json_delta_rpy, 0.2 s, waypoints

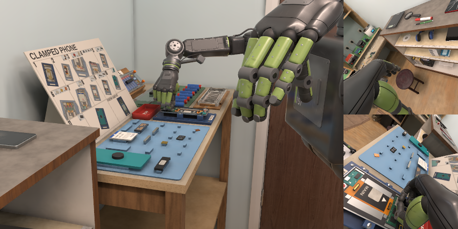R 394 -438 30, -1 0 -100, 32 95 0, 0, tips 17 37 106, 19 51 108, 6 43 75, -10 40 66, -21 39 60. L 296 369 277, 0 1 -100, -83 -55 -1, 96, tips 15 12 123, 21 -106 124, 4 -106 125, -13 -107 122, -28 -104 102. Base. Camera 439 792 388, -4 -96 -29, -100 4 1

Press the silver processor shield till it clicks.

{"right": {"position": {"x": 0.1, "y": 0.0, "z": 0.0}, "thumb": {"thumb_x": 0.0, "thumb_y": 4.0, "thumb_z": 0.0}, "index": {"index_x": -0.2, "index_y": -0.7, "index_z": -0.2}, "middle": {"middle_x": -0.1, "middle_y": 0.2, "middle_z": 0.5}, "ring": {"ring_x": -0.2, "ring_y": 0.1, "ring_z": 0.1}, "little": {"little_x": -0.2, "little_y": 0.0, "little_z": 0.5}}}
